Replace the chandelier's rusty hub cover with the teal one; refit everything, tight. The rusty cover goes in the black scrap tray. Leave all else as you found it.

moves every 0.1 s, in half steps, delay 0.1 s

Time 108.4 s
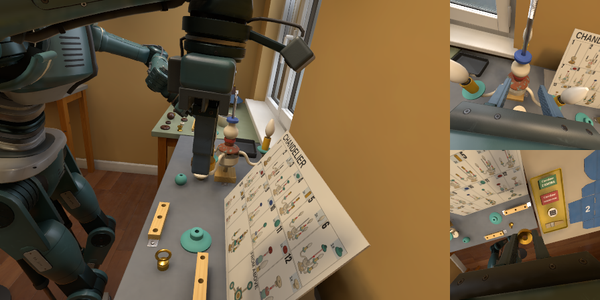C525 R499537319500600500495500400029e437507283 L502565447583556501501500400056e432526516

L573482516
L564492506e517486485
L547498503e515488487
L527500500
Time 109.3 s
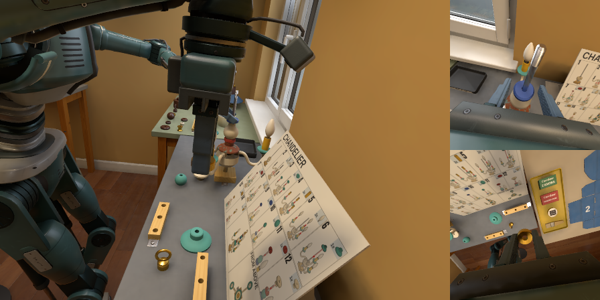C525 R499537319500600500495500400029e437507283 L517562449583556501501500400056e436523513

L500500500500500500460
L500500500500500500460
L500500500500500500460
L500500500500500500490
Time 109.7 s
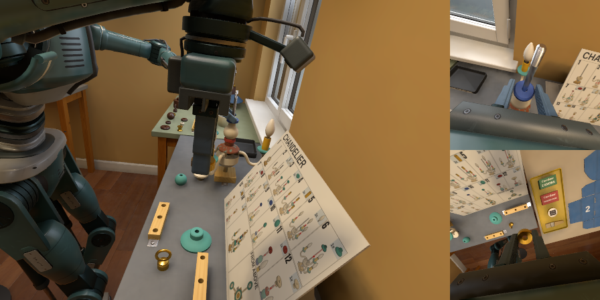C525 R499537319500600500495500400029e437507283 L517562449583556501501500400041e436523513

L500500500500500500490
L500498500500500500490
L500488500
L500472500
L500452500
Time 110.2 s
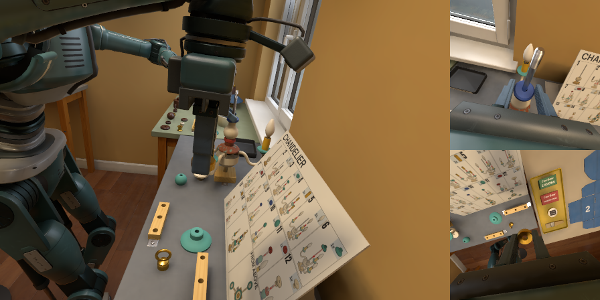C525 R499537319500600500495500400029e437507283 L517558449583556501501500400041e436521513

L500436500
L500428500
L498426501
L500428500
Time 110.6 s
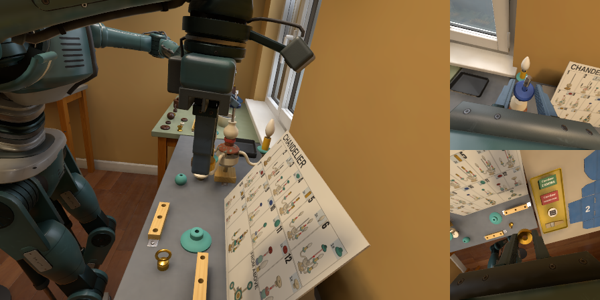C525 R499537319500600500495500400029e437507283 L517543449583556501501500400041e436514514

L498428501
L484432502
L464442502
L431468501
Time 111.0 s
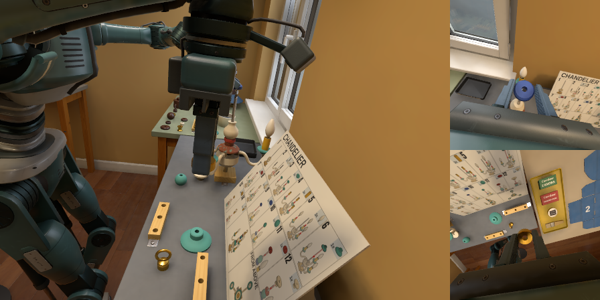C525 R499537319500600500495500400029e437507283 L511530449583556501501500400041e435506515

L405496502
L396518504
L401534503
L418560503
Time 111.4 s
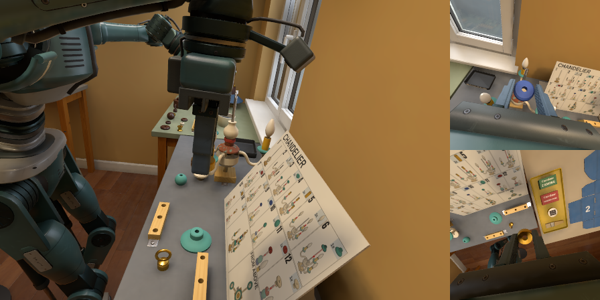C525 R499537319500600500495500400029e437507283 L492533450583555501501500400041e429507521

L437584502
L456602500
L468608501
L476610500
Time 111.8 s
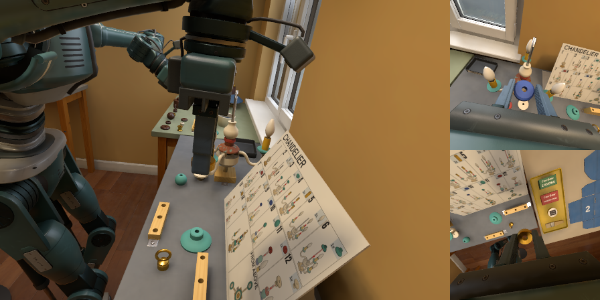C525 R499537319500600500495500400029e437507283 L481556450583556501501500400041e427519523

L478610501
L481612501
L484612499e486556495
L489610498e487554489
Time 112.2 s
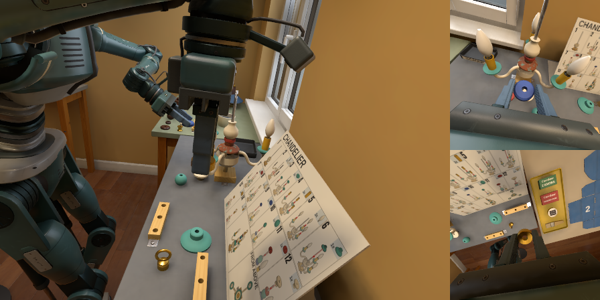C525 R499537319500600500495500400029e437507283 L478579450583556501501500400041e424532522

L492610499e488554487
L496612501e488554484
L497610500e489550481
L500604500e489548478
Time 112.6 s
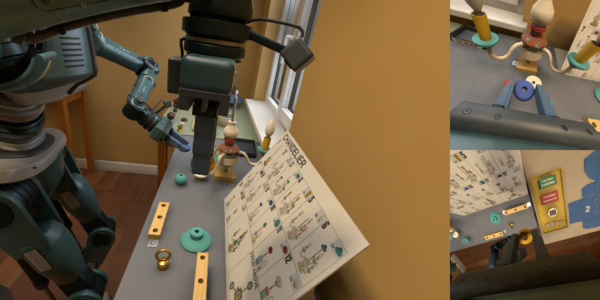C525 R499537319500600500495500400029e437507283 L477600450583556502502500400041e421544518

L500594500e492542479
L499572498e494532482
L499548498e496520488
L500528500e499512491
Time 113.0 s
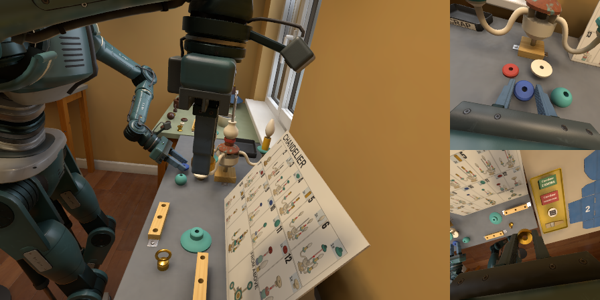C525 R499537319500600500495500400029e437507283 L477616450583556501502500400041e420551514

L501518502499500498500e499508496
L500508500
hold
hold
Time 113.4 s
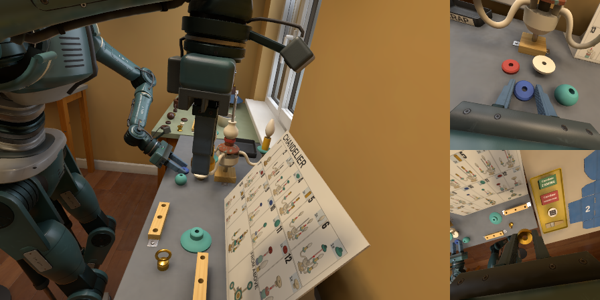C525 R499537319500600500495500400029e437507283 L477618450583555501502500400041e420552514

L498504501501500502526
hold
L500502500
hold
hold
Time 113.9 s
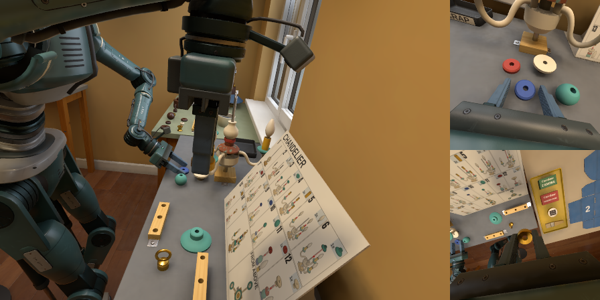C525 R499537319500600500495500400029e437507283 L477619450583556502502500400066e420552514

hold
L502494499
L502482499
L501458502
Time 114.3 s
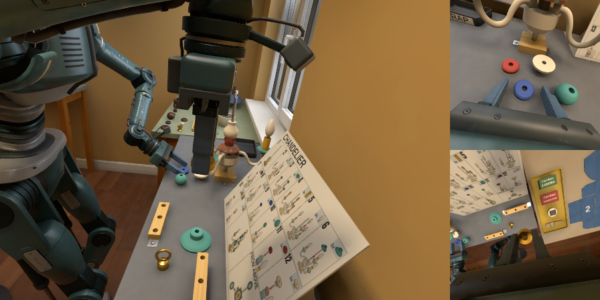C525 R499537319500600500495500400029e437507283 L477616450583556501501501400067e420551514

L498432501
L508412501
L522402499
L542404499e525444511
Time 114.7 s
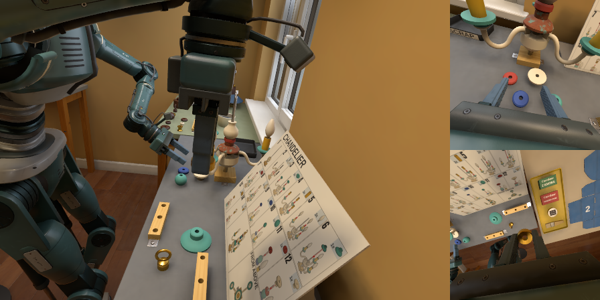C525 R499537319500600500495500400029e437507283 L479600450583556501501500400067e422544518

L562416497
L581426495
L588434495
L588442498
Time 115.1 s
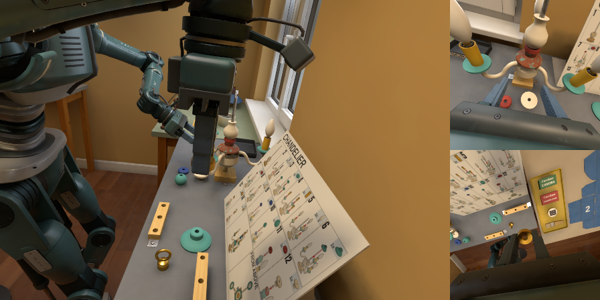C525 R499537319500600500495500400029e437507283 L494583449583556501501500400067e429533517

L580454498
L576470499
L573484499
L562496500
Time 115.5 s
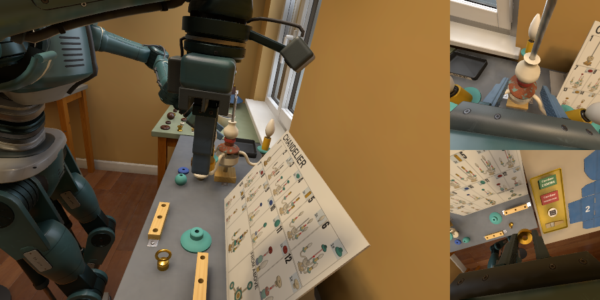C525 R499537319500600500495500400029e437507283 L511577449583556501501500400067e434527513

L546498501
L526500501
hold
hold
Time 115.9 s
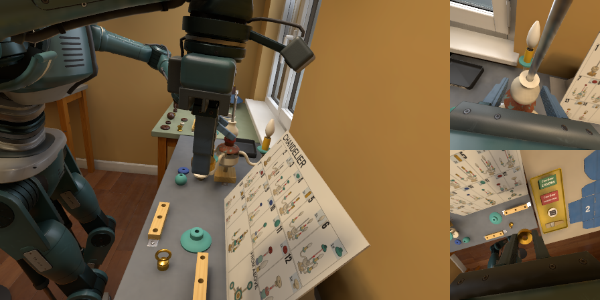C525 R499537319500600500495500400029e437507283 L518576449583556501501500400067e436527511

L500500500
hold
L500500500500500500460
L500500500500500500460
L500500500500500500460
L500500500500500500460
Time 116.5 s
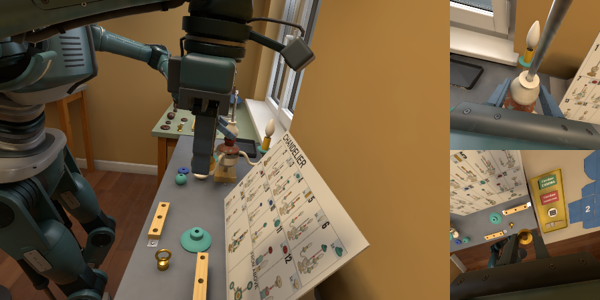C525 R499537319500600500495500400029e437507283 L518576449583556501501500400053e436527511

L500500500500500500490
L500500500500500500490
L500494500500500500490
L500480500
L498460501
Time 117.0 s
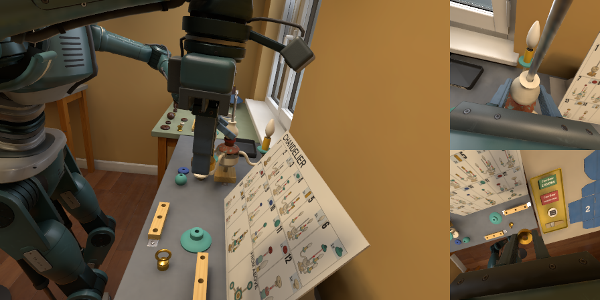C525 R499537319500600500495500400029e437507283 L518575449583556501501500400052e436526511

L498442501
L500430500e503452508
L500426500
L500426500
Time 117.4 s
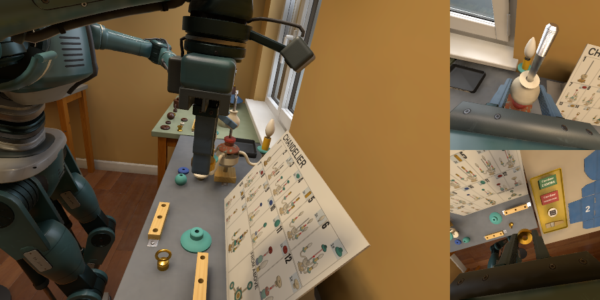C525 R499537319500600500495500400029e437507283 L518563449583555501501500400052e437517513

L500426500
L500426500
L500426500
L500426500
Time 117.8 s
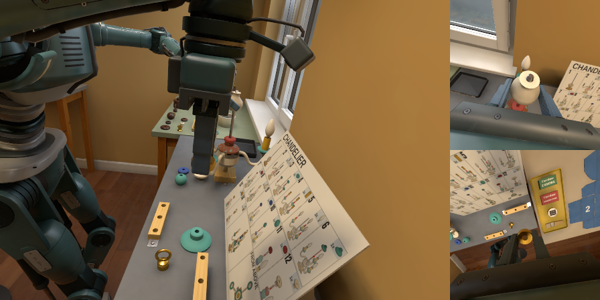C525 R499537319500600500495500400029e437507283 L518547449583555501501500400052e436509514

L500426500
L489432505
L467442516
L441462528
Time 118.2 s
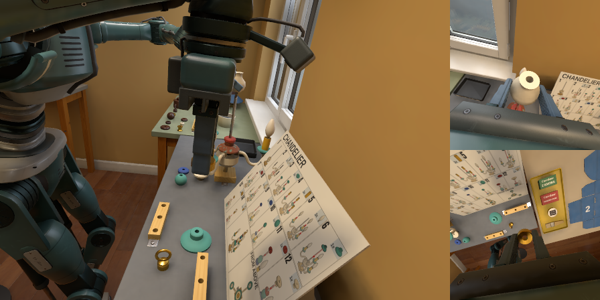C525 R499537319500600500495500400029e437507283 L516532450583555501501500400052e434501516

L419486539
L405508547
L403522546
L412542542
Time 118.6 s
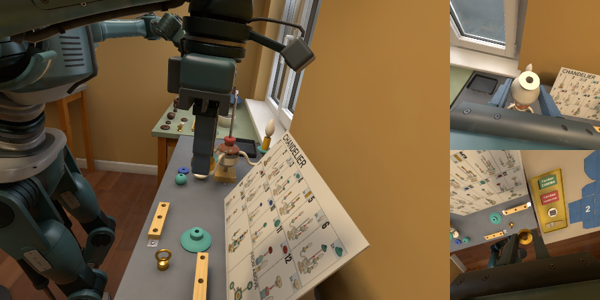C525 R499537319500600500495500400029e437507283 L499530458584555501501500400052e421502528

L427568536
L447592529
L463606520
L473610514
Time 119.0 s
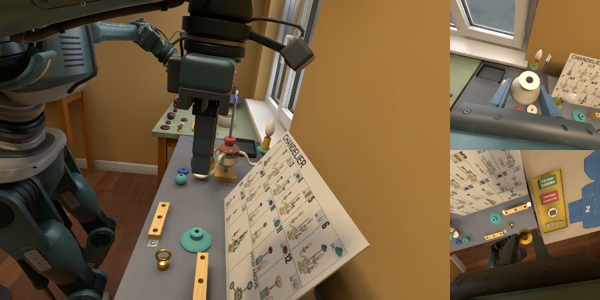C525 R499537319500600500495500400029e437507283 L484548466583555501501500400052e411512534

L475610513e479552505
L478610514
L481612511
L486612508
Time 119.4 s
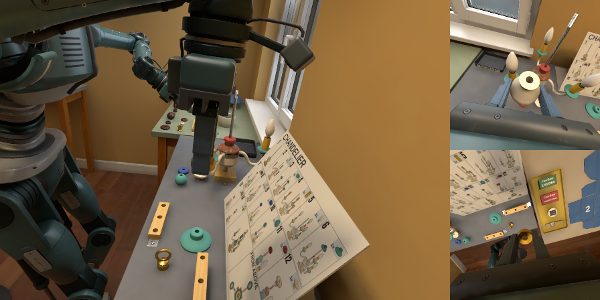C525 R499537319500600500495500400029e437507283 L479572468583556501501500400052e406523535

L491612504
L494612502
L497612502
L500608500e510550476
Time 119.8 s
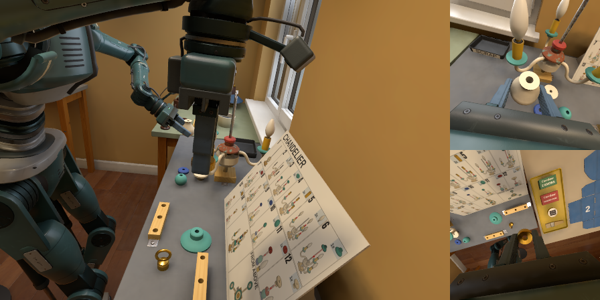C525 R499537319500600500495500400029e437507283 L478593469583556501501500400052e406536532

L499604498e511546475
L499586498
L500562500
L500536500
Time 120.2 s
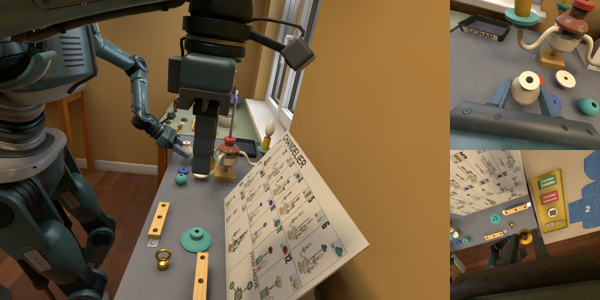C525 R499537319500600500495500400029e437507283 L477613469583556501501500400052e407545527

L500522500
L500514500
hold
hold
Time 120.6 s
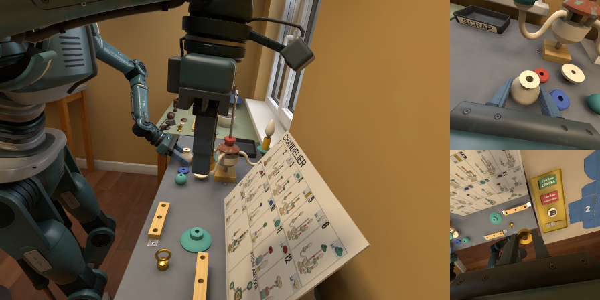C525 R499537319500600500495500400029e437507283 L478617469583555501501501400052e408546526

hold
L498504501498500501515
hold
hold
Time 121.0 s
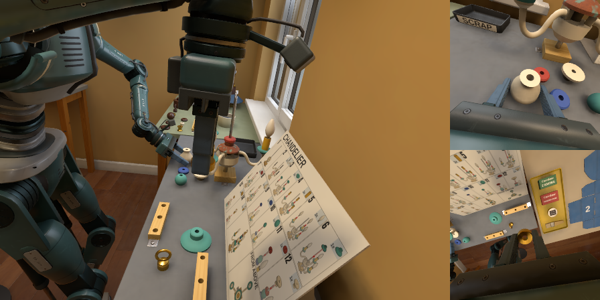C525 R499537319500600500495500400029e437507283 L477618469583556501501500400067e407546526

hold
L500492500
L500480500
L500458500
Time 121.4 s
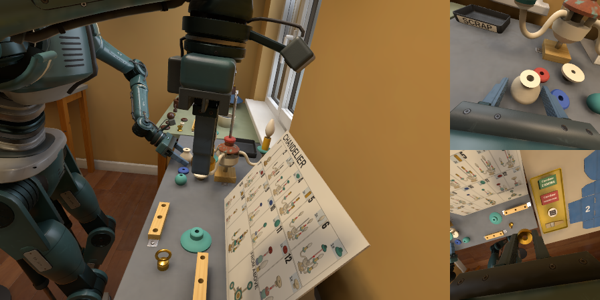C525 R499537319500600500495500400029e437507283 L477616469583556501501500400067e407545527

L500432500
L508412494
L521404485e523452511
L541410468e545462494
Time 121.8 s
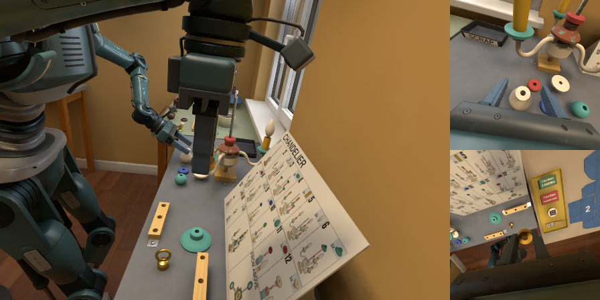C525 R499537319500600500495500400029e437507283 L479599468583556501501500400067e408537530

L561428451
L574444441
L580450439
L580458444
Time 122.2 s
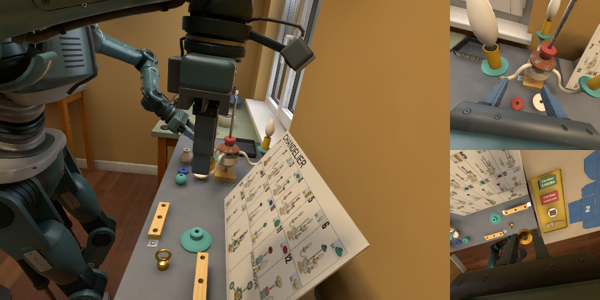C525 R499537319500600500495500400029e437507283 L494586456583556501501500400067e423534522

L577466453
L574478469
L571488485500500500500
L562494497
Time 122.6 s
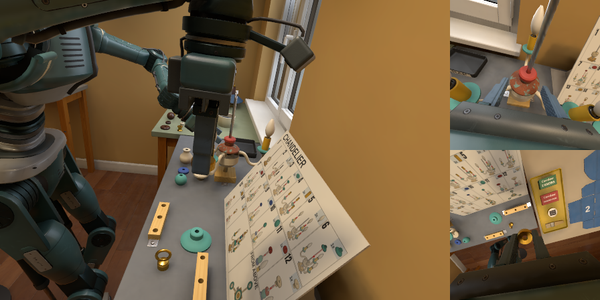C525 R499537319500600500495500400029e437507283 L512580449583556501502500400067e433531514

L546498499
L527500500
hold
hold
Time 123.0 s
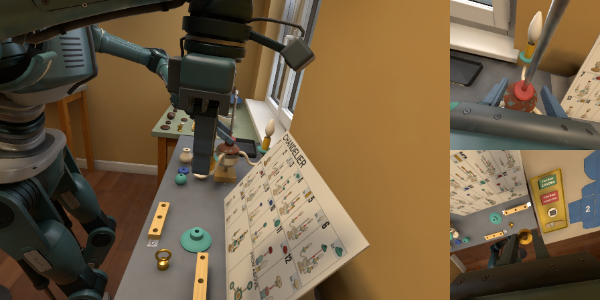C525 R499537319500600500495500400029e437507283 L517580449583556501501500400067e435530511

hold
hold
L500500500500500500460
L500500500500500500460
L500500500500500500460
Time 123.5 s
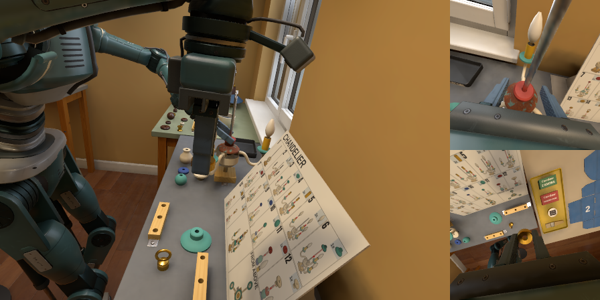C525 R499537319500600500495500400029e437507283 L517580449583556501501500400056e435530511

L500500500500500500460
L500500500500500500460
L500500500500500500490
L500498500500500500490
